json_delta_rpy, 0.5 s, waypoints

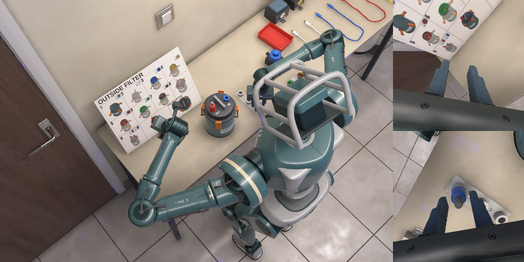R 340 -185 56, -1 1 -100, 66 75 0, 35. L 434 263 263, 54 5 -84, -76 -41 -51, 30. Base. Camera -220 553 1655, 36 -25 -90, -65 -76 -5

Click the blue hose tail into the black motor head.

{"right": {"position": {"x": -0.1, "y": 0.2, "z": -18.0}, "rotation": {"roll": 0.1, "pitch": -0.1, "yaw": 0.0}, "grip": 0.00}, "left": {"position": {"x": 0.0, "y": 0.0, "z": 0.1}}, "base": {"forward": 0.0, "left": -0.1, "turn_left": 0.0}}
